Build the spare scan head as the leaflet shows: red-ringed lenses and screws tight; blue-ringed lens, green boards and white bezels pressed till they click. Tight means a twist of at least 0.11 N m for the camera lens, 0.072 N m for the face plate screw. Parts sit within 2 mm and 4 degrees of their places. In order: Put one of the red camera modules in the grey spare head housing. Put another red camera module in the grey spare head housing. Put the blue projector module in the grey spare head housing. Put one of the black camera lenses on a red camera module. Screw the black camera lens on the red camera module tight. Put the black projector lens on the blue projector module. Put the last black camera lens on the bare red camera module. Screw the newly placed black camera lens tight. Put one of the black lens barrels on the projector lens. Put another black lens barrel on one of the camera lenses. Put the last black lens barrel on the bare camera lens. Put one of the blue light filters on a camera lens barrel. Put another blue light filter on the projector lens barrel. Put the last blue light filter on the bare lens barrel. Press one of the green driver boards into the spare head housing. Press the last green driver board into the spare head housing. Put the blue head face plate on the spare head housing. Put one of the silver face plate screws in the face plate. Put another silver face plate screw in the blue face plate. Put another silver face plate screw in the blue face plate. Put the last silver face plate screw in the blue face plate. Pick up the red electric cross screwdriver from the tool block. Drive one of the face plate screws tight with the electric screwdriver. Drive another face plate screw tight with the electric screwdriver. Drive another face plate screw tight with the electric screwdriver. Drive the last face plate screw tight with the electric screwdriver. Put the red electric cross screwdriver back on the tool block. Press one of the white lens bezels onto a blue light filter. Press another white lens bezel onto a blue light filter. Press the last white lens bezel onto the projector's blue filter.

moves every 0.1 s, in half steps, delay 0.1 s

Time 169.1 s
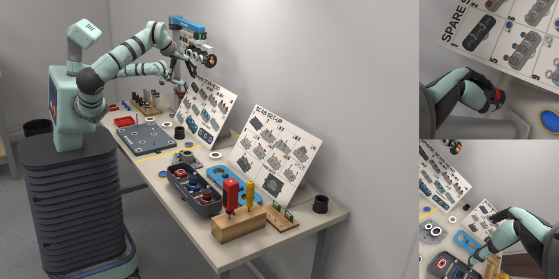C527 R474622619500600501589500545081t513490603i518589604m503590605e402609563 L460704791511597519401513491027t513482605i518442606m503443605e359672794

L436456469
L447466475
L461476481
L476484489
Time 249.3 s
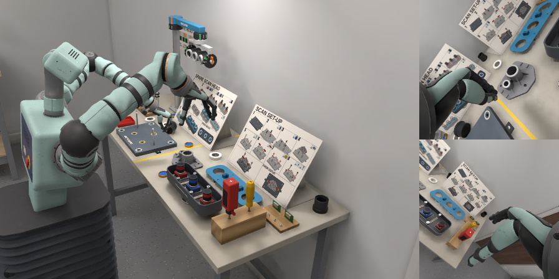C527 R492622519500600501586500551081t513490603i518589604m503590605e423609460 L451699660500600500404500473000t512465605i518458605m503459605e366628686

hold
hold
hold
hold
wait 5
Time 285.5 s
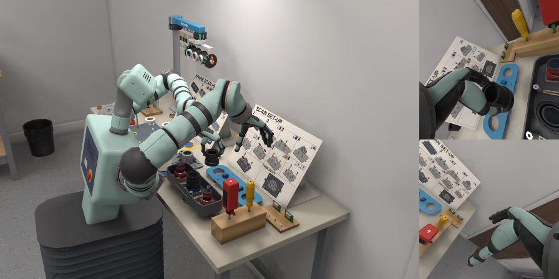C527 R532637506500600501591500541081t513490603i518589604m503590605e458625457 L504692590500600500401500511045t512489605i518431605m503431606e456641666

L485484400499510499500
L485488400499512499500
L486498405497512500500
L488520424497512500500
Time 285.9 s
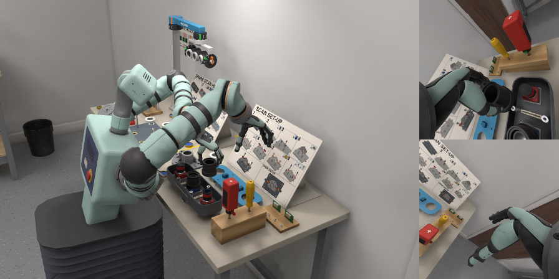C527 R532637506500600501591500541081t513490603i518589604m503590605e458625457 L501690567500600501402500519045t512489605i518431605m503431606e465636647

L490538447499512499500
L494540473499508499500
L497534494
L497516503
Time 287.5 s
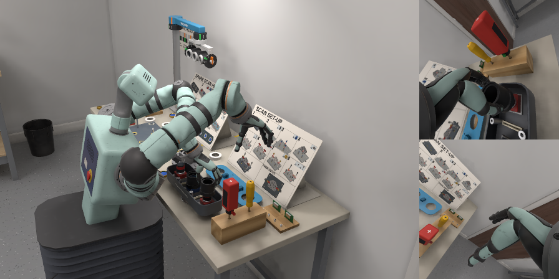C527 R532637506500600501591500542081t513490603i518589604m503590605e458625457 L500703557500600502403499525045t512489605i518431605m503431606e472643635

L496506501
L497506500i501514499m500508499
L497508500
L499508501
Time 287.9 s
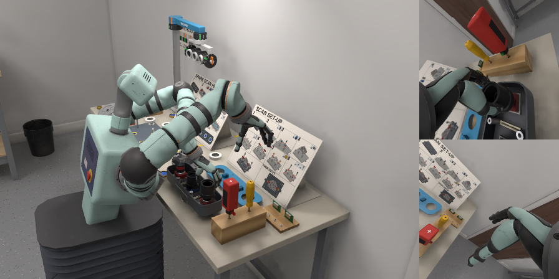C527 R532637506500600501591500542081t513490603i518589604m503590605e458625457 L500706557500600502403499526045t512489605i519431605m503431606e472644635

L497506503
L496506501
L497506500
L499506501
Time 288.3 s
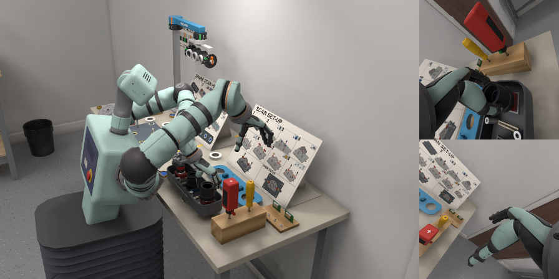C527 R532637506500600501591500542081t513490603i518589604m503590605e458625457 L500708557500600502403499526045t512489604i519432606m503431606e473646635

L499508501
L497508500
L496506501t503478496i498514498m500508498
L497506503
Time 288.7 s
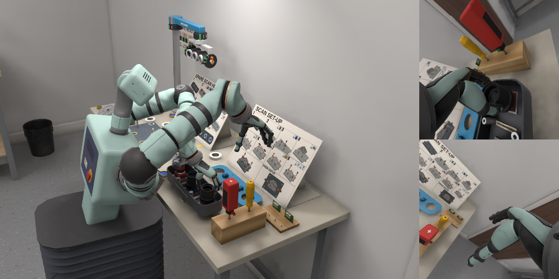C527 R532637506500600501591500542081t513490603i518589604m503590605e458625457 L500710557500600502403499526045t512489604i519432606m503431606e473647635

hold
L497498500
hold
hold
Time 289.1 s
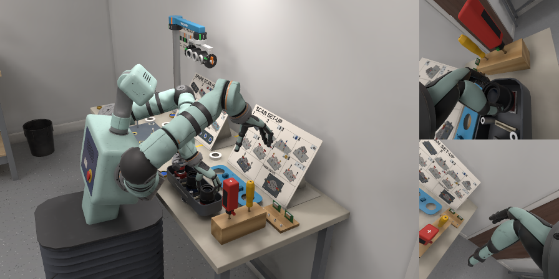C527 R532637506500600501591500542081t513490603i518589604m503590605e458625457 L500711557500600502403499526045t513489605i518432606m503432606e474648635

Lt501483498i500511499m500505499
Lt500494500i500504500m500502500
Lt500501500i500499500m500499500
Lt500501500i500498500
Lt500501500i500498500m500498500
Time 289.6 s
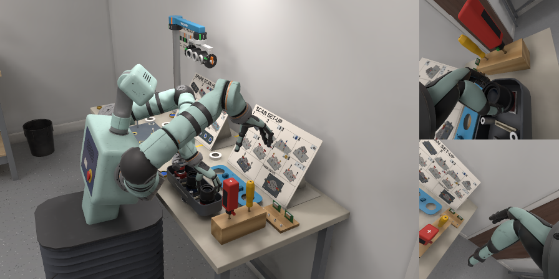C527 R532637506500600501591500542081t513490603i518589604m503590605e458625457 L500711557500600502403499526048t513491605i518430606m503431606e474648635

Lt500502500i500498500m500497500
Lt500506500i500495500m500494500
Lt500507500i500494500m500494500
Lt500505500i499495500m501495500
hold
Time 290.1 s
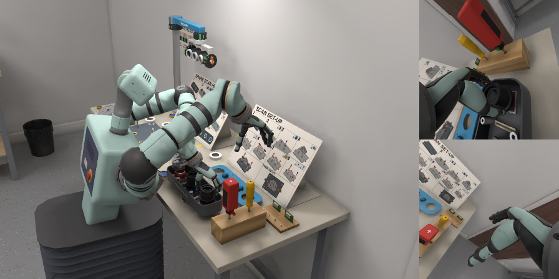C527 R532637506500600501591500542081t513490603i518589604m503590605e458625457 L500711557500600502403499526058t513496605i519425606m503425606e474648635

hold
hold
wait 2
L499494501
L499482501
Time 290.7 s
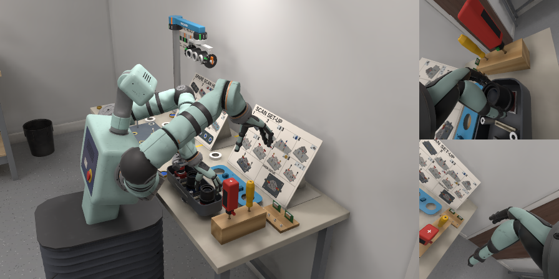C527 R532637506500600501591500542081t513490603i518589604m503590605e458625457 L500711557500600502403499526063t513499605i518423606m504423606e474648635

L496466501
L496446501
L499434501
L497446500
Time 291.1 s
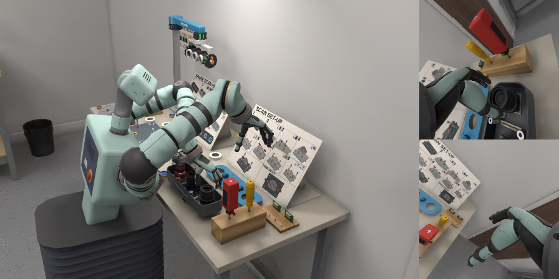C527 R532637506500600501591500542081t513490603i518589604m503590605e458625457 L500703557500600502403499526063t513499605i518423606m504423606e472643635

L496464501
L499482501
L499494501
hold
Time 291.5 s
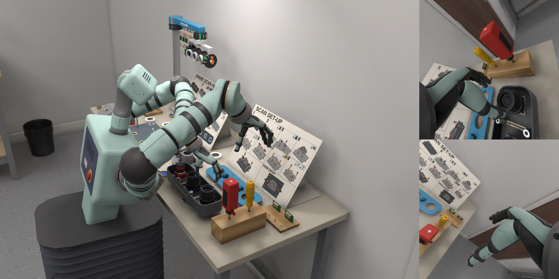C527 R532637506500600501591500542081t513490603i518589604m503590605e458625457 L500696557500600502403499526063t513499605i518423606m504423606e470639636

hold
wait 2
B501496504
B502486513
B504476522
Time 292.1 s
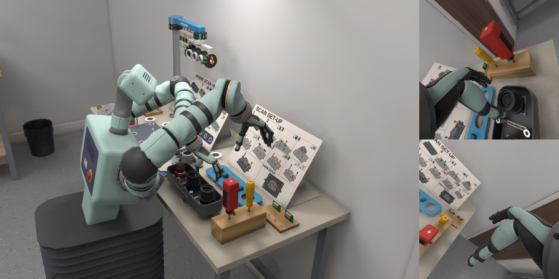C527 R533636507500600501591500542081t513490603i518589604m503590605e458625457 L500696557500600502403499525063t513499605i518423606m504423606e470639635

B504474523
B502484514
hold
hold
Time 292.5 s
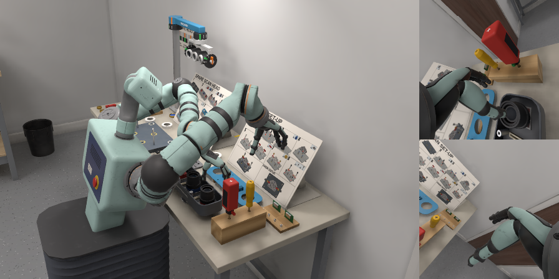C527 R543638504499600502588500547081t513490603i518589604m503590605e469625452 L507697553499600503402498519063t513499605i518423606m504423606e471639631

hold
hold
hold
hold
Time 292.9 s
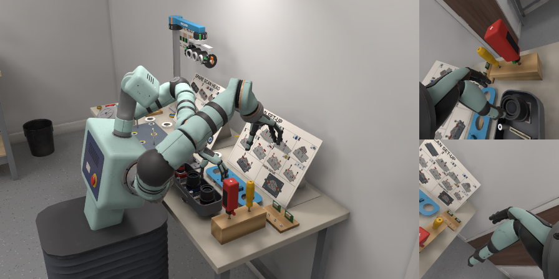C527 R540637507500600501588500547081t513490603i518589604m503590605e469625453 L505696556500600502402499519063t513499605i518423606m504423606e470639632

hold
hold
hold
L499488520t500502500i500497500m500498500
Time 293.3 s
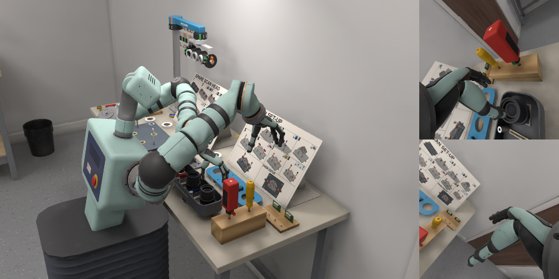C527 R541637506500600501588500547081t513490603i518589604m503590605e469625452 L505696555499600502402499519063t513499605i518423606m504423606e470639632

L502482541t500503500m500497500
L503488571
L503496595500498500500
L504498605503496500500
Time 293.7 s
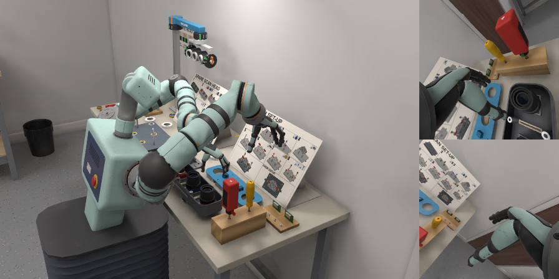C527 R541637506500600501588500547081t513490603i518589604m503590605e469625452 L506694567500600502402499519069t513501605i518420606m504420606e467639641

L502500606504494499500
L498498605504492499500
L497494603506492500500
L497486603506494500500
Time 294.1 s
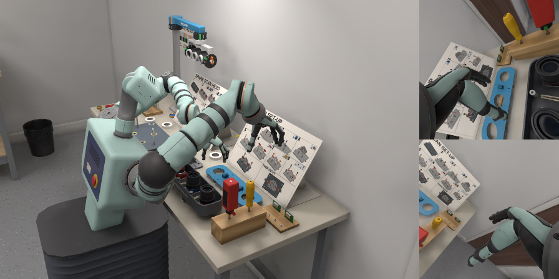C527 R541637506500600501588500547081t513490603i518589604m503590605e469625452 L506695590500600504401500515069t513502605i518420606m504420606e457642659

L495480605506492500500
L494478603506492500500
L496474602504492499500
L500474600504492499500
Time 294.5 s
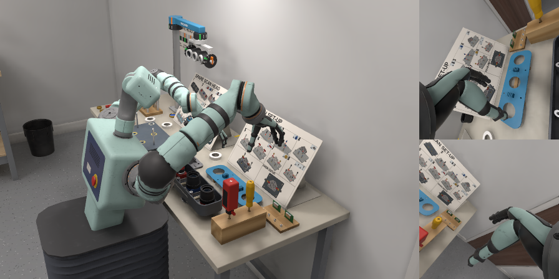C527 R541637506500600501588500547081t513490603i518589604m503590605e469625452 L506691613500600507400500509069t513502605i518420606m504420606e442643673

L505474601506492500500
L514480601506492500500
L523488599504492499500
L533498595504494499500
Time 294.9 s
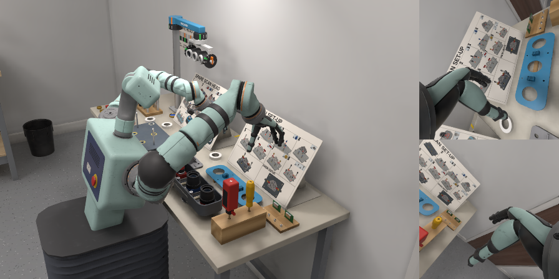C527 R541637506500600501588500547081t513490603i518589604m503590605e469625452 L508686636500599510400500504069t513502605i518420606m504420606e428645680

L541506592506494500500
L549518586506492500500
L556526579504492499500
L562532574504494499500
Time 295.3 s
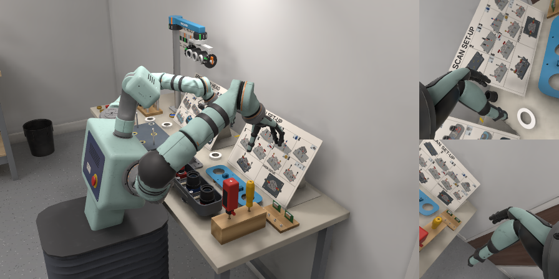C527 R541637506500600501588500547081t513490603i518589604m503590605e469625452 L518690657499599513400499498069t513502605i518420606m504420606e427650683

L563538569504494499500
L565540565503494497500
L565542562504494496500
L568546560506496497500
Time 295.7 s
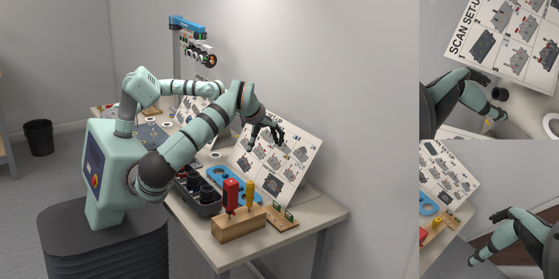C527 R541637506500600501588500547081t513490603i518589604m503590605e469625452 L532698673498599514400499494069t513502605i518420606m504420606e436657681

L567548555506496497500
L562546547
L551544538503498497500
L529540520
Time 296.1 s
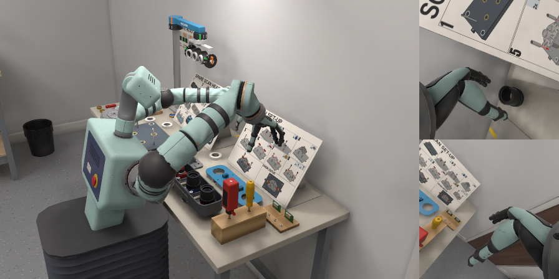C527 R541637506500600501588500547081t513490603i518589604m503590605e469625452 L546709685498599516400499492069t513502605i518420606m504420606e449666674

L510534505
L501516499
hold
L497498497
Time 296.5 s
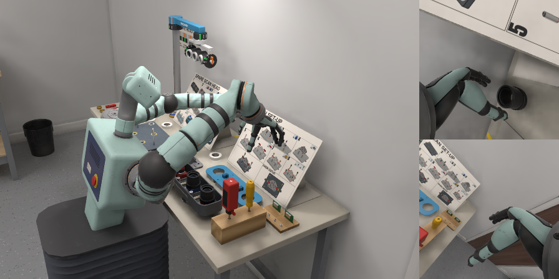C527 R541637506500600501588500547081t513490603i518589604m503590605e469625452 L549715687498598517400500491069t513502605i518420606m504420606e453670671

hold
hold
hold
L496514496
L495532494
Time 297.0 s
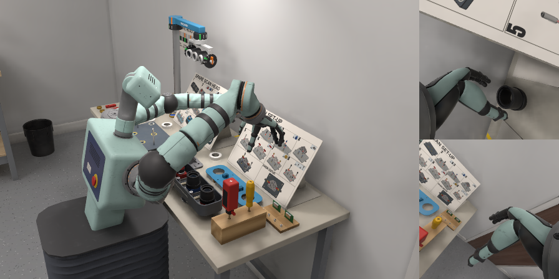C527 R541637506500600501588500547081t513490603i518589604m503590605e469625452 L549716687499598517400500491069t513502605i518420606m504420606e453671671

L496540496
L497540497
L497530500
L496516501
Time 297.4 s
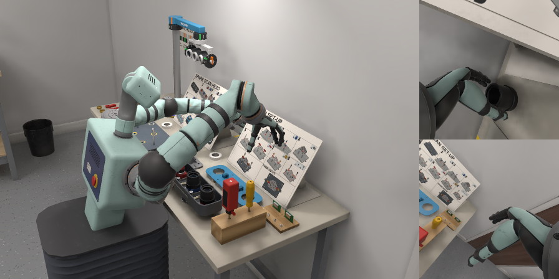C527 R541637506500600501588500547081t513490603i518589604m503590605e469625452 L549725686499598517400500491069t513502605i518420606m504420606e453675671

L496506498
hold
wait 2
Lt500496500i500503500m500504500
hold
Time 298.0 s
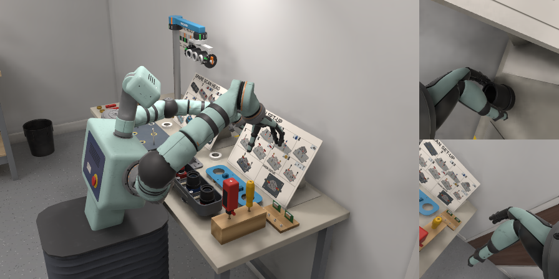C527 R541637506500600501588500547081t513490603i518589604m503590605e469625452 L549727686499598517400500491069t513502605i518420606m504420606e453676671

Lm500504500
Lt500497500i500503500m500504500
Lt499497500m500505500
Lt499497500i500503500m500505500
Lt500497500i500503500m500505500
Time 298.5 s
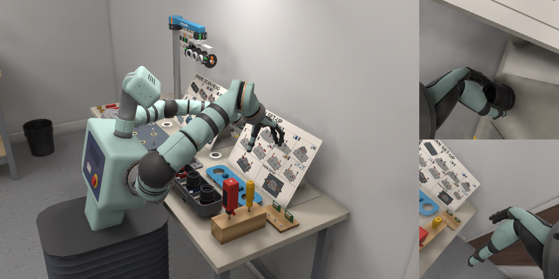C527 R541637506500600501588500547081t513490603i518589604m503590605e469625452 L549727686499598517400500491059t513497605i517425606m504426606e453676671

Lt500497500m500505500
Lt500497500i500503500m500505500
Lt500497500i500503500m500506500
Lt500501500m500501500
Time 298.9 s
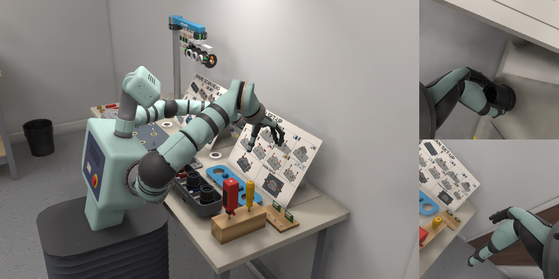C527 R541637506500600501588500547081t513490603i518589604m503590605e469625452 L549727686499598517400500491051t513494605i517428606m504432606e453676671

Li500503500
Li500503499
Li500504499m500500499
Lt500501500i500505500
Li500501500m500501499
Lt500492500i500504500m500504500
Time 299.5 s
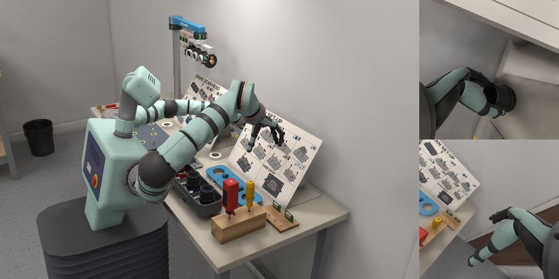C527 R541637506500600501588500547081t513490603i518589604m503590605e469625452 L549727686499598517400500491050t513495605i517433605m504432605e453676671

Lt501482499i500508499m500506499
Lt501477497i500512498m500507498
Lt501480497i500512498m500507498
Lt501479497i500514498m500509498
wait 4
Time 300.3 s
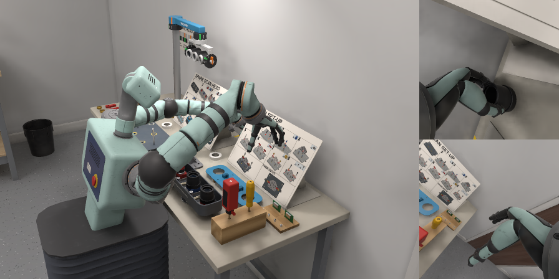C527 R541637506500600501588500547081t513490603i518589604m503590605e469625452 L549727686499598517400500491045t513492605i518434605m503434605e453676671

hold
L497484500
L497464500e506480497
L489442494497498500500e497466506
L477422486494496500500
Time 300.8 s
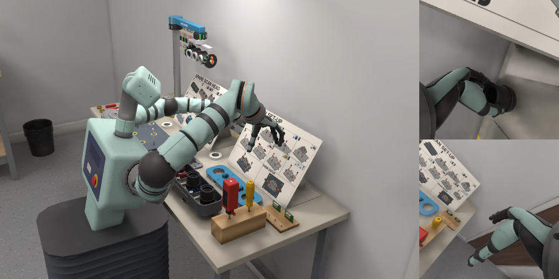C527 R541637506500600501588500547081t513490603i518589604m503590605e469625452 L549722686499599517400500491045t513492605i518434605m503434605e453674671

L457426471492496500500
L435448456492494500500
L424464450492492500500
L420470448490494501500
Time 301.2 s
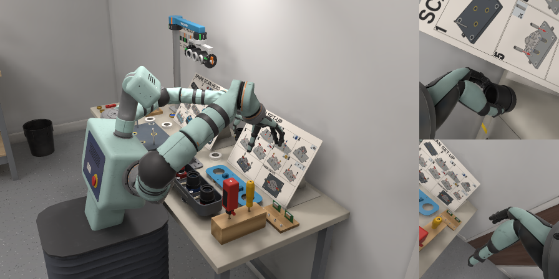C527 R541637506500600501588500547081t513490603i518589604m503590605e469625452 L538709678499599512401501487045t513492605i518434605m503434605e444665677

L420470446490494501500
L420468446490494501500
L426470449490494501500e448468515
L433474453492494500500
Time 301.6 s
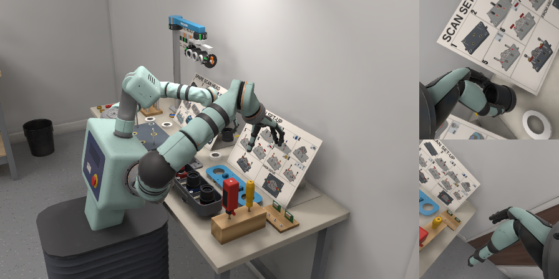C527 R541637506500600501588500547081t513490603i518589604m503590605e469625452 L522703666500600506402501482045t513492605i518434605m503434605e430659684

L444480462493494501500
L459486473493496501500
L474492483493496501500
hold
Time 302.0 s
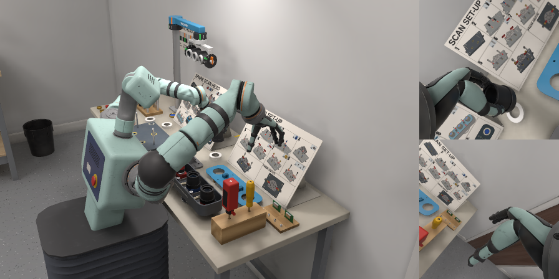C527 R541637506500600501588500547081t513490603i518589604m503590605e469625452 L511700658500600501402500478045t513492605i518434605m503434605e421654685

hold
hold
B500503500
B499511501
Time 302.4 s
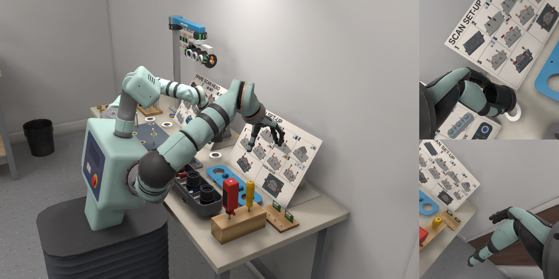C527 R541637506500600501588500547081t513490603i518589604m503590605e469625452 L511700658500600500403500477045t513492605i518434605m503434605e420654686

B497523502
B495536503
B493546504
B493553504
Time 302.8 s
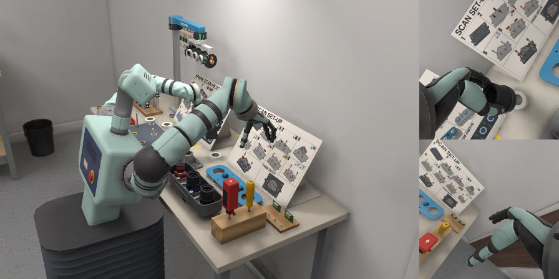C527 R534637517499600501588500548081t513490603i518589604m503590605e464625461 L503700668499600500403499476045t513492605i518434605m503434605e413654694

B492558505
B492561505
B492561505
B492558505
